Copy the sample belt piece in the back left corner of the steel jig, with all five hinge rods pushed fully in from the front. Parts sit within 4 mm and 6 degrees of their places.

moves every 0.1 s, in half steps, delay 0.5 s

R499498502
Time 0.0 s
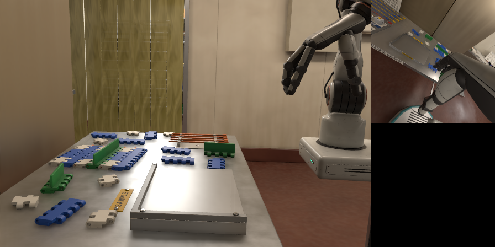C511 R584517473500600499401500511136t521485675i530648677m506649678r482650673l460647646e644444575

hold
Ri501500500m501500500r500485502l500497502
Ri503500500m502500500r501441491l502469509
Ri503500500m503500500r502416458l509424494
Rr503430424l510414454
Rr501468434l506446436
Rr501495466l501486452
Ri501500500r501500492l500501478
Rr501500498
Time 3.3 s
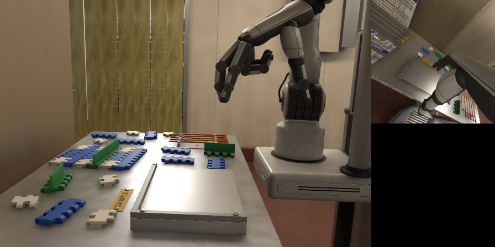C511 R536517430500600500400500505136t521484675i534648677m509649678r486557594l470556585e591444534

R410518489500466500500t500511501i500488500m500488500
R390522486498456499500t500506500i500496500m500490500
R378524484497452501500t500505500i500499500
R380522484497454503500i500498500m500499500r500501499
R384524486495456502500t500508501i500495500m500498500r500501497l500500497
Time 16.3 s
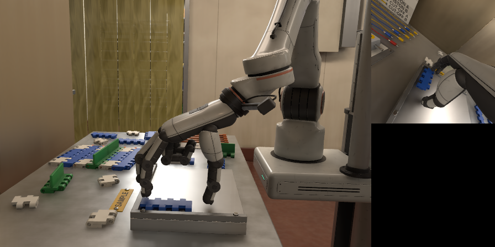C511 R495564417488599501401488504101t521507677i534629678m509629678r486557592l470555583e576447497

R493496483l501500500
R493496483499500496500
R497496486
R497498490
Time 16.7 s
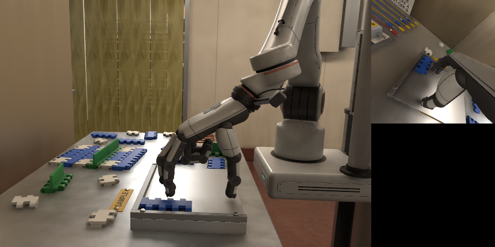C511 R505566423499600500400499504103t521504677i534629678m509629678r486557593l469555584e579445503

hold
R499498496
Ri503502500
Ri504503500
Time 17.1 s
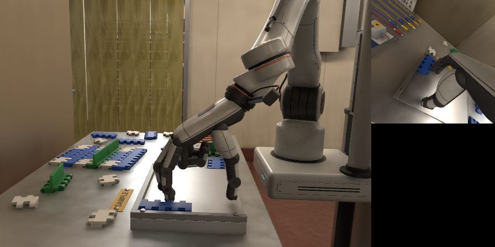C511 R504566419505600500400505504103t521504677i533629678m509629678r486557594l470555584e576446500

Rt500496499i505506499m500504500
R501498504t500495499i505509499m500505500
R502494513498498499500t500495500i505510499
R503480522498506499500i504510499
R506466536500516500500i502505500
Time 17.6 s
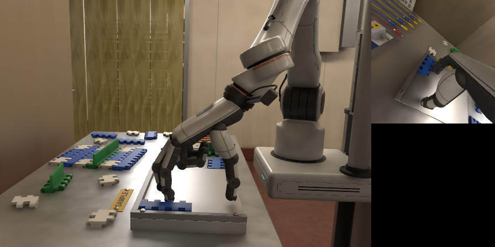C511 R504566418505600500400505505103t521504677i531627678m509629678r486557594l470555584e576446499

R512462555501530503500i498498501
R515470571501542503500i497496501
R518480579502546501500
R518486581502548501500i499498500
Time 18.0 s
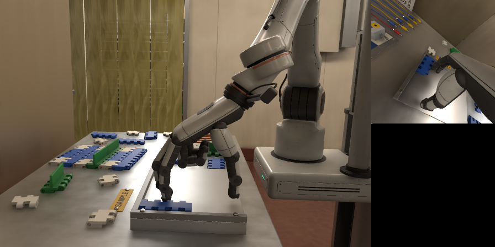C511 R504565420505600500400505506115t521499676i536636677m509634678r486557594l470555584e577446500

R518490581504548501500
R518494581504548499500
R517496583504550499500
R517498583504550501500
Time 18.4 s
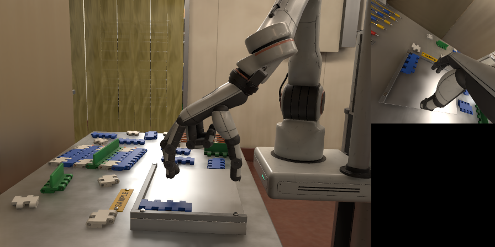C511 R507558432504600498405504531115t521498677i534636678m509634678r486557594l470555584e581444507

R519500583504550499500
R519502583504550499500
R517504583504550499500
R517508583504550499500
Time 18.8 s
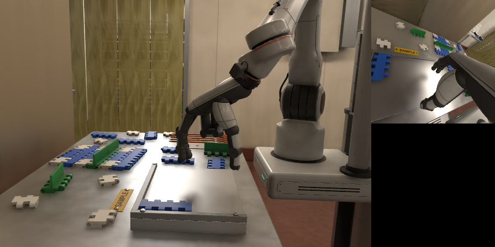C511 R511556450502600497423504563114t521498677i534634678m509634678r486557594l470555584e584443513

R517510583504550499500
R518514581504548499500
R518518579504548499500
R517522576504546499500
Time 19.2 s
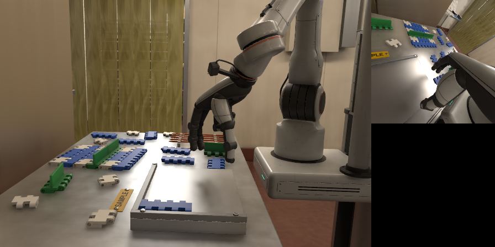C511 R514556467501600497452503588114t521498677i534634678m509634678r486557594l470555584e585443518

R513528558504534499500
R507530539504522499500
R504518518
hold
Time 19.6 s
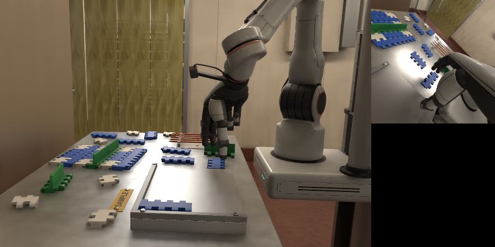C511 R518559485500600498487502599114t521498677i534634678m509634678r486557594l470555584e587443520

R501500503502500501500
hold
hold
R503516499
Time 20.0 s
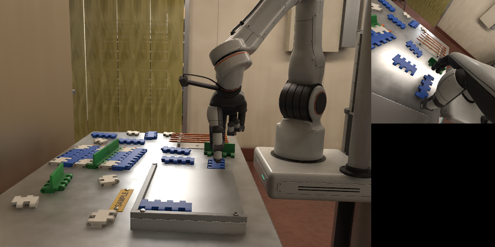C511 R520564495500600499509501600114t521498677i534634678m509634678r486557594l470555584e586443520

R505534498
R505536498
R502528501
R501516503
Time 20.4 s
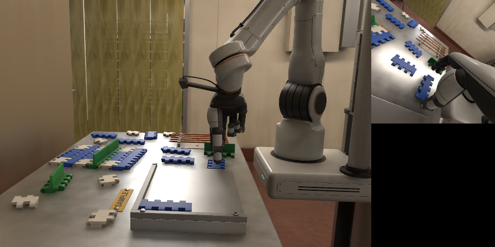C511 R520565496500600500510500599114t521498677i534634678m509634678r486557594l470555584e585443519

R501504503
hold
hold
Rt500505500i500494500m500494500
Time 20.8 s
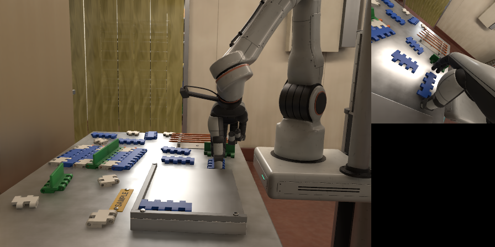C511 R521571495500600501510499599114t521498677i534634678m509634678r486557594l470555584e582443516

Rt500510500i500489500m500488500
Rt500511500i500488500m500488500
Rt500511500i500495500m500495500
Rt500499500
Rt500505500i500498500m500497500r500500498l500500499
Rt500510500i499494500m500494499r500500496l500500496
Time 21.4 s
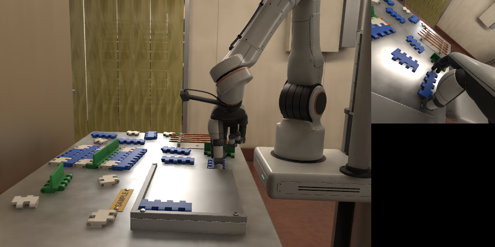C511 R521573495500600500510500599113t521499677i534633678m509633678r486557594l470555584e581443515

Rt501516500i499492500m500492499r500500496l501500496
R500486500r500500496l501501496
R499462496500498500500t501517500i500491500m500491500r500500496l501501496
R499440478500488500500r500500496
R498426453500474500500r500501496l500501497
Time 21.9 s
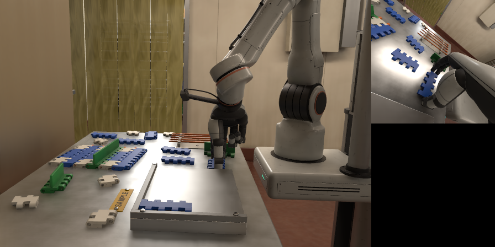C511 R521573495500600500510500599097t521506677i534624678m509623678r486557593l470555584e581443515

R497430431500462500500r499501496l500501497
R496450422500456500500
R498468418500454500500r499501496l500501497
R498478416498454499500
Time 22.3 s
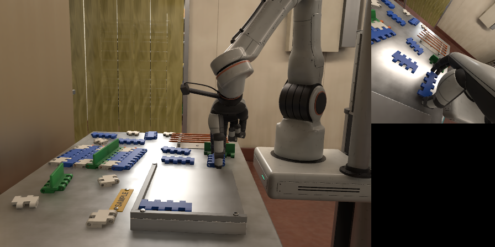C511 R521567494500600500508500600095t521507677i534623678m509622678r486557587l470556578e583443517

R496484416498454499500
R496490418498454499500r500502498l500501499
R498496416498454499500
R498500416496454499500
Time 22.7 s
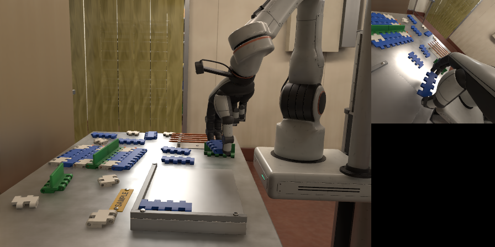C511 R520554479500600500479500598094t522507677i534623678m509622678r486558583l470558575e587443521

R498502416496452499500
R498504416496452501500
R498508418496454501500
R498510418496454499500
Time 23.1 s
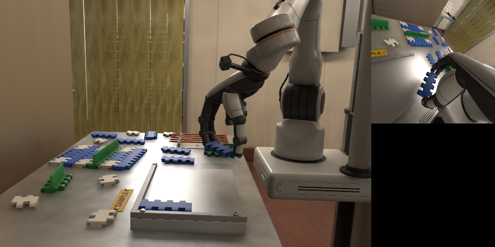C511 R520551460500600501447499585094t522507677i534623678m509622678r486559580l469559573e586443517

R498512416496454501500
R499516415496452501500
R500520419497454501500
R498522423496456501500
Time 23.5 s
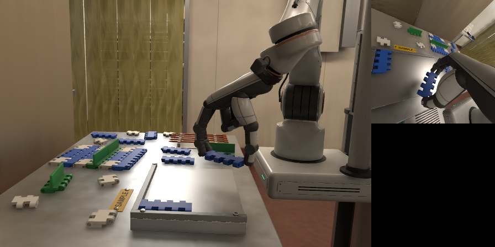C511 R519552442500600501420499561094t522507677i534622678m509622678r486560580l469559572e584443512

R499522434496462501500
R500522453496474501500
R501518475496486499500
R499508491496494499500
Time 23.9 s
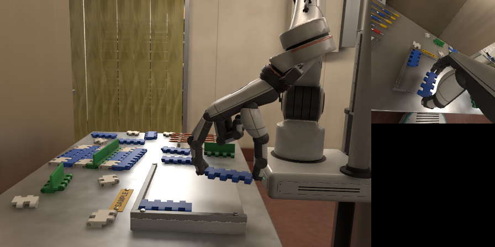C511 R519556423500600501404500529094t522507677i534622678m509622678r486560580l469559572e582444505

R500500500
R501498503497500501500
hold
hold
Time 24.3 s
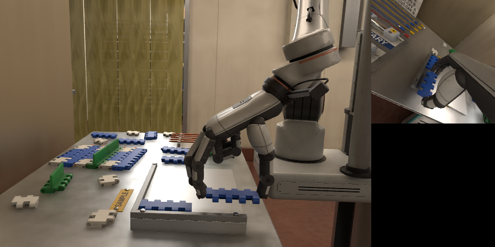C511 R519561410500600501400500506094t522507677i534622678m509622678r486560580l469559572e581446499

R499508504500498500500
R497520508500496500500
R498524506
R499520504
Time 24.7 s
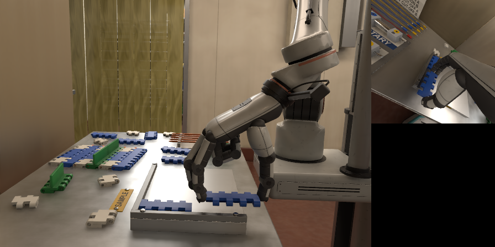C511 R519562410500600500400500504094t522507677i534622678m509622678r486560580l469559572e580446498

R501510503
R501502503
hold
hold
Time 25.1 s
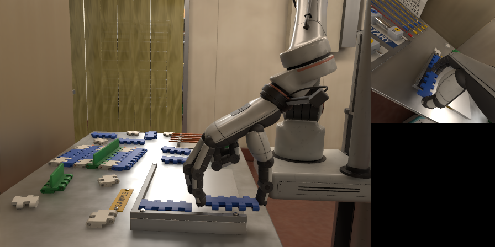C511 R518565410500600500400500503094t522507677i534622678m509622678r486560580l469559572e580446498

Rt500508500i500496500m500496499
Rt500501500i500500501m500499500
Rt500499500i500501500m500501500
Rt500499500i500502500m500502500
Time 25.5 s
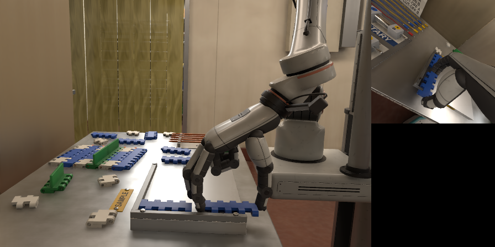C511 R518567410500600500400500502094t522506677i534622678m509622678r486560580l469559572e580446497

Rt500499500i500503499m500503500
Rt500498500i500503500m500504500
Rt500497500i500504500m500505500
hold
Rt501500500i500501500m500504501
Rt500501500m500503501
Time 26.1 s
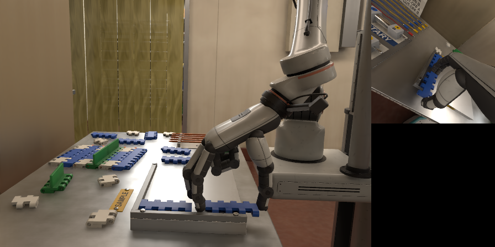C511 R518567410500600500400500503098t521504676i534624678m509623678r486560580l469559572e580447497

R501496503499500504500
R504490501499500515500
R504486499500500519500t500501500i500501500m500501500r500499502l501498503
R504488495501500520500r500499505l501497504
R491492495502500513500t500501500r500499505l501497508
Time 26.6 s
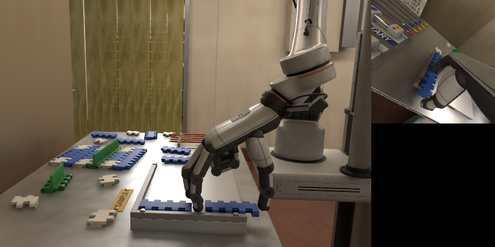C511 R518567410500600500400500503105t522501676i534628678m509627677r486560580l469559572e580447497

R474496497500500506500m500499500r500496505
R465498502r500497505l501500505
R475500504
R487500502r500501502
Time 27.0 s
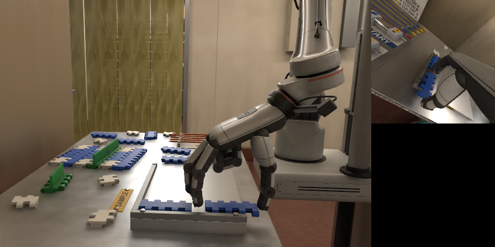C511 R518565410491600500400491503105t522502676i534628678m509630678r486560580l469559573e581446497

Rr500501502
R506498502
R515498505t500502501r500501502
R531496520501500498500l500499501
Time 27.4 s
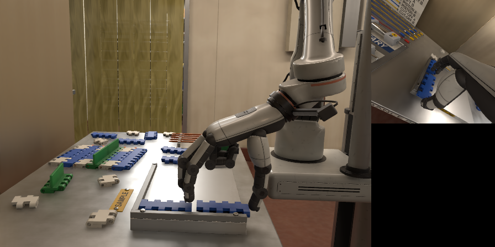C511 R513564409485599500401485503105t522503676i534629678m509629678r486556587l469556581e580447495

R550496539500500494500t500501500r500500502l500499502
R560496551499500491500r500500502
R562500557500500489500
R549506541501500485500
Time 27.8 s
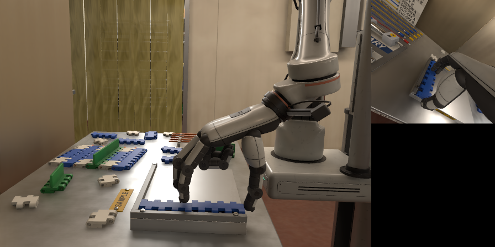C511 R512564409485599500401485503105t522503676i534629678m509629678r486556590l470556582e580447495

R530512517501500479500r500500501l500500501
R510512495502500477500
R496504482500500483500
R492498480
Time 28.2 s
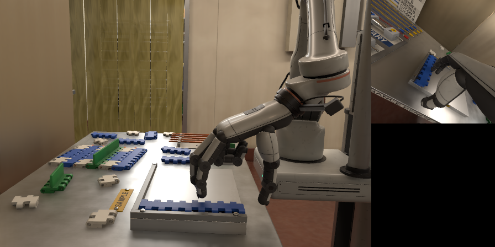C511 R522564417488599500401488503103t522504677i534629678m509629678r486557592l470555584e584445503

R492496487499500496500m500501500
R496498492i499501500
hold
Ri501502500
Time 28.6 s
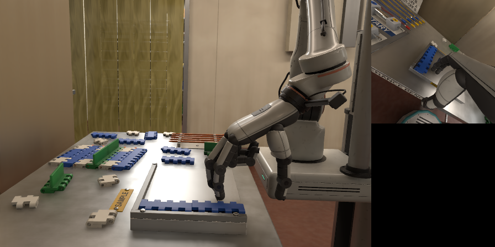C511 R530566421500600500400500503103t522504677i534629678m509629678r486557594l469555585e585444508

hold
Ri502502500
R499498504t500506500i502495500m500494500
R498498512t500512500i501489500m500489500
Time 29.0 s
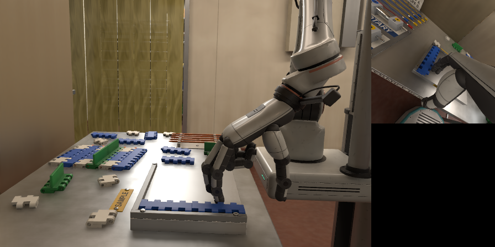C511 R529566418505600500400505503103t522504677i533628678m509629678r486557594l469555585e583444505

R491490512500494500500t500512500i501489500m500488500
R481472506500486500500t499511500i500488500m500488500
R463460497500474500500t500499500i500499500m500499500
R443464492500462500500t500503500i500498500m500498500r500500499l501500499
R431472490499456502500t500501500i500498500m500497500r499500500l501500500
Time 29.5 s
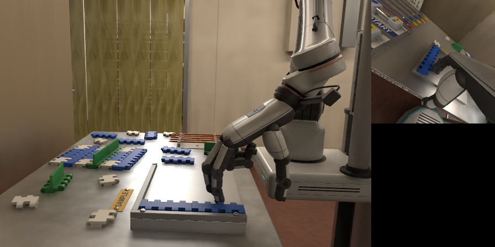C511 R529566418505600500400505503098t522507677i533626678m509626678r486557594l469555585e584444506

R427478491497454501500t500504500i500495500m500495500
R427482491497454501500t500504500i500495500m500495500r500500501
R431486492497456503500t500505500
R437490492497462503500t500502500
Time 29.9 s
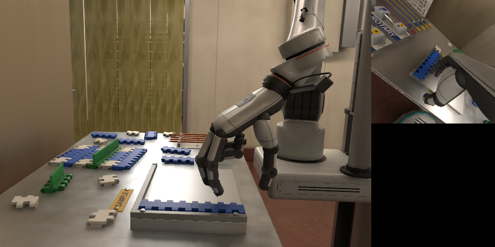C511 R523560418505600501401505488077t521517677i534615678m509616678r486557594l469555585e584443510

R447492494497468503500t500508499i500496499m500495499r500501497l500501497
R451496493497470503500t500501500i500499500m500499500r500501500l500501500
R455496494497472503500i500501500m500501500l500500501
R456498497497474501500r500500502
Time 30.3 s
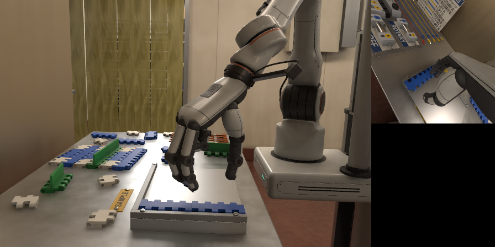C511 R507556416505600503411505454068t522521677i534610678m509610678r486557594l470555585e582443512

R459498496496474501500i500501500
R457500495496472501500
R455502494498472499500
R450502492498468499500
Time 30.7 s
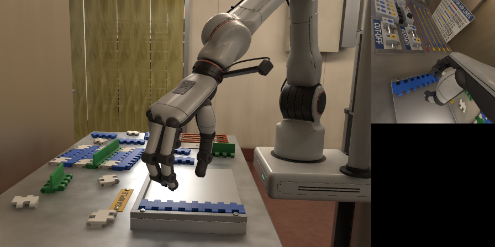C511 R495554414502600503426504433060t522526676i534608678m509607678r486558593l470556584e577444508

R446504491496464501500
R441506492496462501500
R433512491496458499500
R427518491496454499500
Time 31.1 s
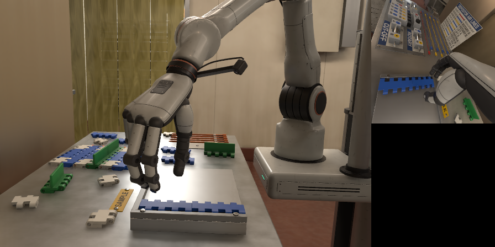C511 R485554412501600502442502418064t521524677i534609678m509609678r486557594l470555585e570446505

R431528492496454499500
R441534493496462499500
R462538495498476499500
R482532498497486501500
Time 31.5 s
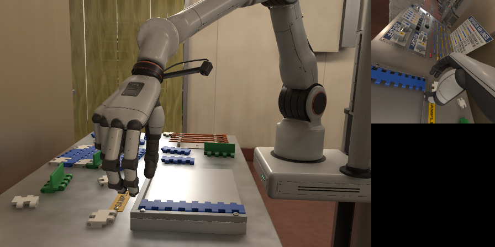C511 R472555410500600502468502405064t522524677i534609678m509609678r486557594l470555585e558451499

R496516501
hold
hold
hold
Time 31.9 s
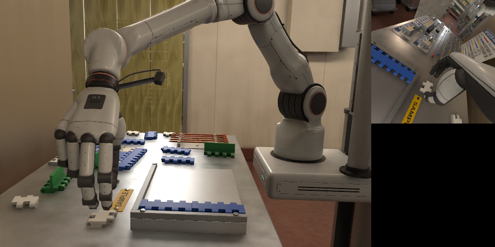C511 R457562408501600501499501400064t521524677i534609678m509609678r486557594l470555585e538464492

hold
hold
R504496501
hold
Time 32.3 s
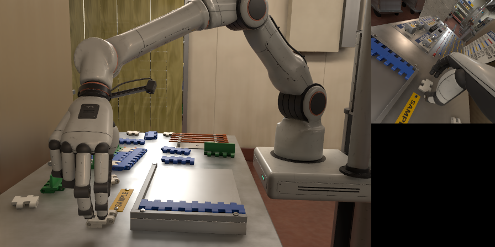C511 R456565407500600500503500400064t521524677i534609678m509609678r486557594l470555585e534468490

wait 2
R501512503500502500500
R499528504
R499534504500502500500
R501528504
R503514503
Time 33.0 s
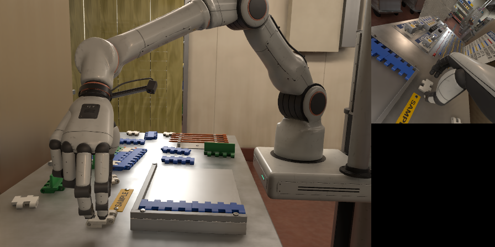C511 R456565407500600500503500400064t521524677i534609678m509609678r486557594l470555585e534468490

hold
hold
Rt500506500i500495500m500495500
Rt500511500i500489500m500489500
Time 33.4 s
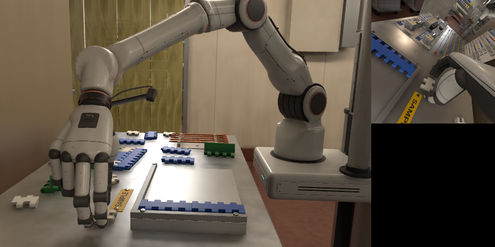C511 R456571408500600500502500400064t521524677i534609678m509609678r486557594l470555585e533469489

Rt500512500i500488500m500488500
Rt500501500i500499500m499500500
Rt500506499i500499499m500499499r500500498l501500498
R502500501500500500500t501511498i499496499m500497499r500500496l501500496
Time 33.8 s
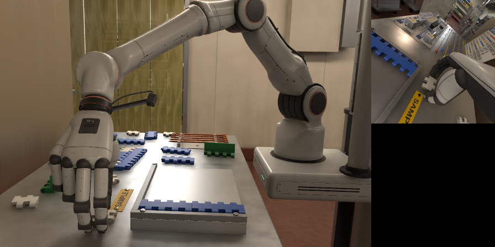C511 R456572408500600500501500400064t522524677i534609678m509609678r486557594l470555585e533470489

Rt501515497i499493499m500493498r500500496
Rr500500496l501501496
R505486504500502500500t501514497i499492499m500493498r500500496l501501496
R509462505500508500500r500500496
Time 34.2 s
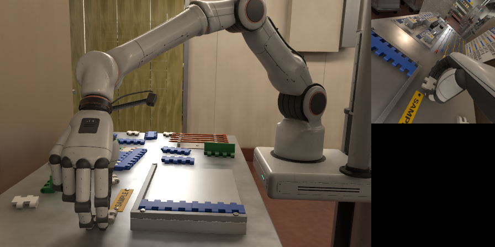C511 R456572408500600500501500400049t522531677i534601678m509601678r486557594l470555585e533470489

R516444508499520502500r499501496l500501497
R526444511499536502500r499501496l500501497
R532454516500544500500
R534466517502546501500r500501496l500501497
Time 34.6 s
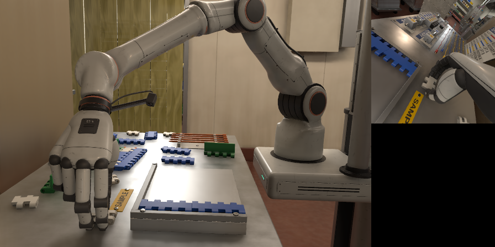C511 R456572408500600500501500400045t522534676i533600678m509600677r486557589l470556580e533470489

R535476515502546501500
R535482515502544501500
R531486513502542501500r500502498l500501498
R529490513502538501500
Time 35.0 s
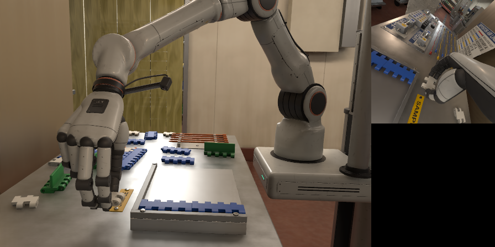C511 R460562410500600500481500402045t522534676i533600678m509600677r486558584l470558576e541462493

R528492512502534501500
R524494511502530501500
R522496510502528501500
R522498510504528501500
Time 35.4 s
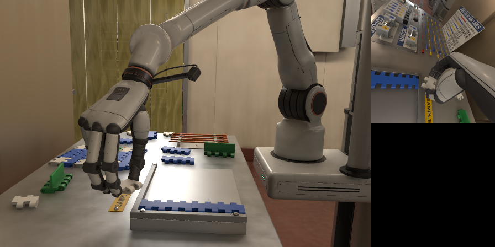C511 R467557413501600500448500415045t522534676i533600678m509600677r486558581l469559573e555452499

R522498510504528501500
R522498510502528501500
R521500512502530501500
R523502513502534501500
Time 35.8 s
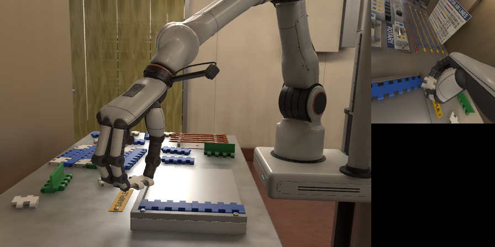C511 R472556415501600499428500431045t522534676i533600678m509600677r486560580l469559572e564448502

R528502512502540501500
R531506515504544501500
R532508516504546501500
R531512515504544501500
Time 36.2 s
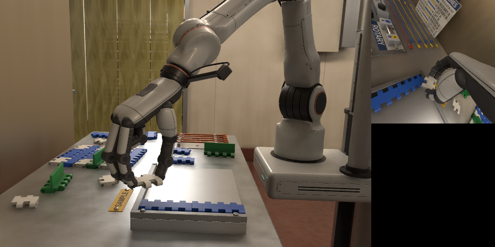C511 R477556417501600499414500449045t522534676i533600678m509600677r486560580l469559572e569447503

R525514513502538501500
R517518511502526501500
R510516508503516499500
hold
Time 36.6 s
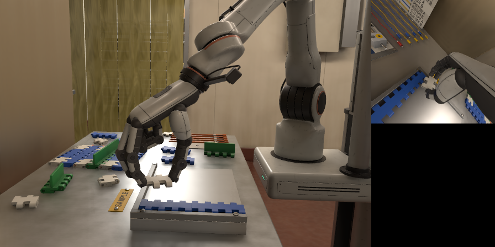C511 R483558420500600499402500478045t522534676i533600678m509600677r486560580l469559572e573446504

hold
hold
hold
hold
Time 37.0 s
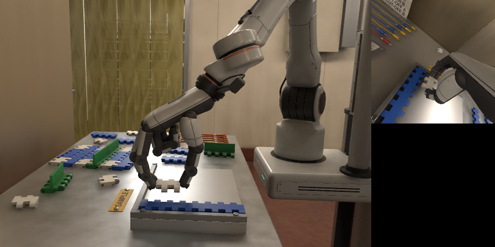C511 R488560422499600499400500502045t522534676i533600678m509600677r486560580l469559572e574446501

hold
R499498502
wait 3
R501510503500502500500
R501520503499504502500
